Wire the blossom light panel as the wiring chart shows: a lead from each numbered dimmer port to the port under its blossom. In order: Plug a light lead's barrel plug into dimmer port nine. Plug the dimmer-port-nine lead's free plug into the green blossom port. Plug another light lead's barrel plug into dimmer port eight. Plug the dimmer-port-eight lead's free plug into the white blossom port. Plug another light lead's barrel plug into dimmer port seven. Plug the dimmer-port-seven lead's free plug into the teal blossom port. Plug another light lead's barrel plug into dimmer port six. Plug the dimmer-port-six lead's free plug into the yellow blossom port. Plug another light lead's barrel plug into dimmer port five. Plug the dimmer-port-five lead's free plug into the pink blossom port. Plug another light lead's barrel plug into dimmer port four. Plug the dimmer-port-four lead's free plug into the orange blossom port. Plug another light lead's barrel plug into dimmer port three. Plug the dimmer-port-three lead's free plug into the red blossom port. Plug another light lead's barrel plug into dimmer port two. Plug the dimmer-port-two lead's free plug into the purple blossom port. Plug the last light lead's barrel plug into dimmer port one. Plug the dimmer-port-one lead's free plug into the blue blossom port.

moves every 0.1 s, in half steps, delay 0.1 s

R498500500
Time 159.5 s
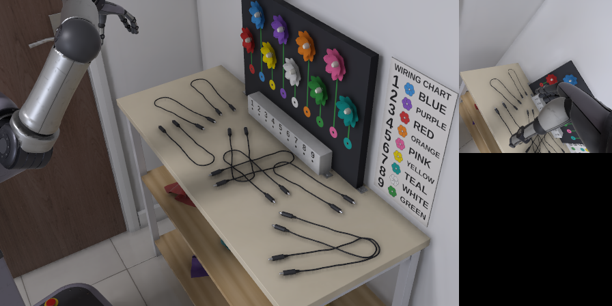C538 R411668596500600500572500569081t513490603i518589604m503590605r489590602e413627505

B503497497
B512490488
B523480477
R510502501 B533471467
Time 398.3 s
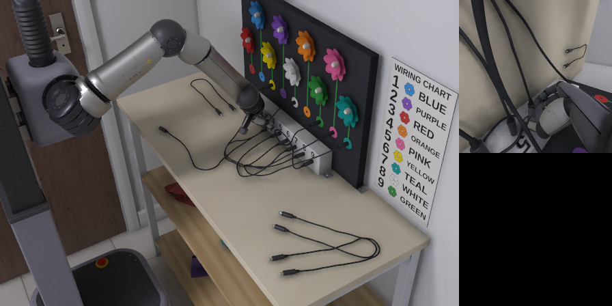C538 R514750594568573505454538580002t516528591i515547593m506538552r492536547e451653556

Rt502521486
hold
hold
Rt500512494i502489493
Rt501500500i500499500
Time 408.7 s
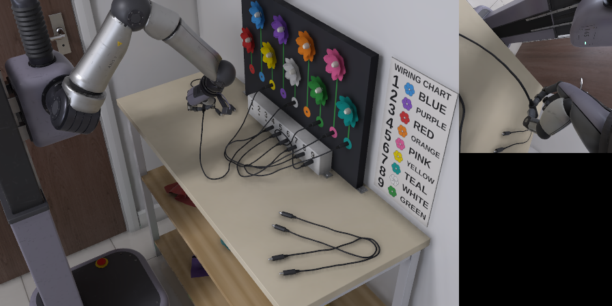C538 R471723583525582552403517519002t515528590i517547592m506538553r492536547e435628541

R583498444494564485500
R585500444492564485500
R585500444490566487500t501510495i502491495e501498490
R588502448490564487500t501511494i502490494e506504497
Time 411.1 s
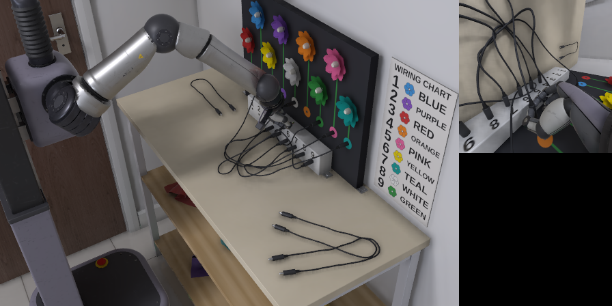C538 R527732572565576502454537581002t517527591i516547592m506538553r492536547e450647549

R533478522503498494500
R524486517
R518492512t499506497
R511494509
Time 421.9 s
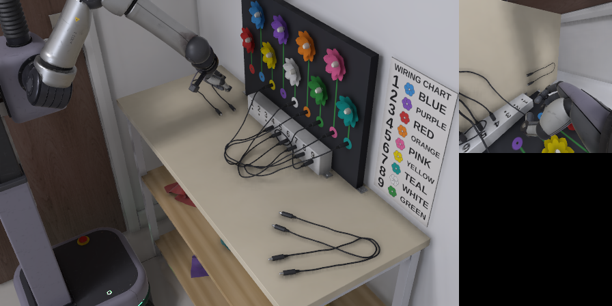C538 R483713591567574504454537581013t515521591i514557592m506536562r492534555e408625570

Re507496447
Re507498445
R499500506502506500500
R498504514502512502500
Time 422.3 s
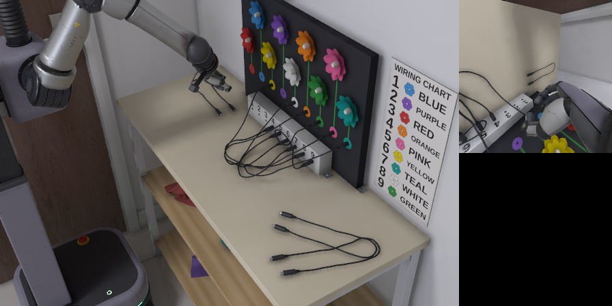C538 R484713591568574504455537581013t515521591i514557592m506536562r492534555e409625562

R499510526504522503500e503502504
R501516534506532503500e506504511
R502520544512546502500
R503526552514556502500
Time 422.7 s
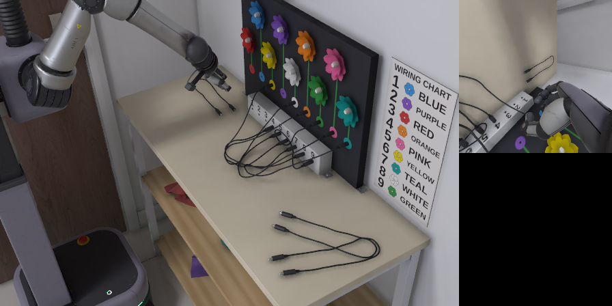C538 R484715596566575495469533589013t515521591i514557592m506536562r492534555e410625563

R503530564516564502500
R503536570518570500500
R502538572518572498500e568554438
R501534566518574498500
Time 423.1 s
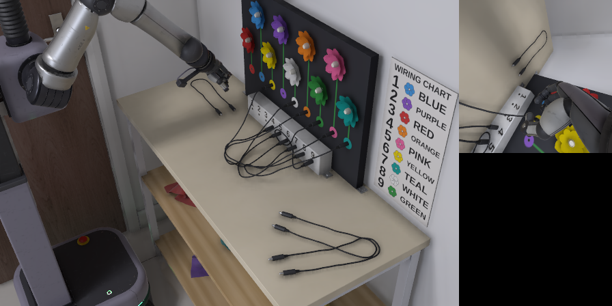C538 R484722607560577477508523597013t515521591i514557592m506536562r492534555e416630562

R505528566519574493500
R505528570519576489500
R506532574517576488500
R504536574516576486500
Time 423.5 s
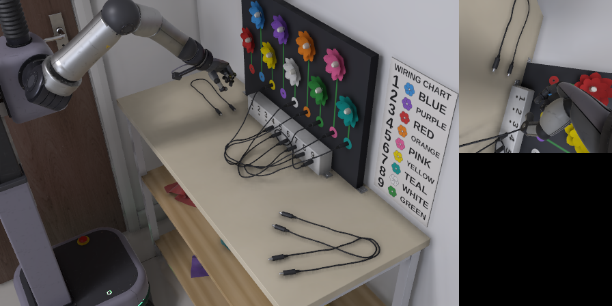C538 R485727618548578460551512585013t515521591i514557592m506536562r492534555e426641566

R504536572514576484500
R501536570514576484500
R499540565510568485500
R497546555506556487500
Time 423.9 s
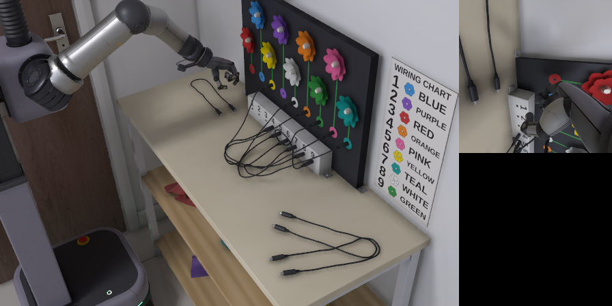C538 R486734630534578447584500554013t515521591i514557592m506536562r492534555e426652586

R497556539505538489500
R497560523503522494500
R497556508501510496500e503552526
R498544502e506540513
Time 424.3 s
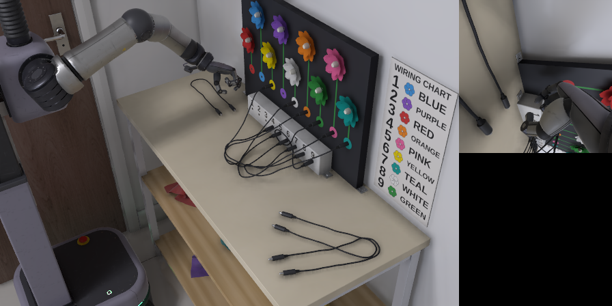C538 R485744635527578443592495538013t515521591i514557592m506536562r492534555e426664597

R498526500
hold
R498502500500500500500
hold
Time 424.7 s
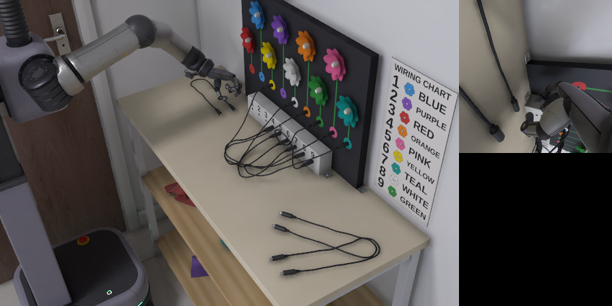C538 R485748635527578443593495538013t515521591i514557592m506536562r492534555e426667597

hold
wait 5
R500512498500490498500
R501528496500482498500
R501538496
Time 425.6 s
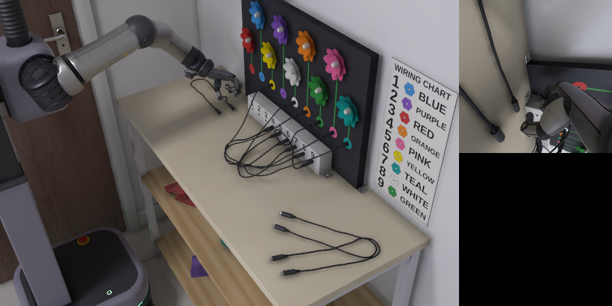C538 R485749635529577444591495540013t515521591i514557592m506536562r492534555e426667597

R500538498
R498532500
R498526500500498500500
R498518500
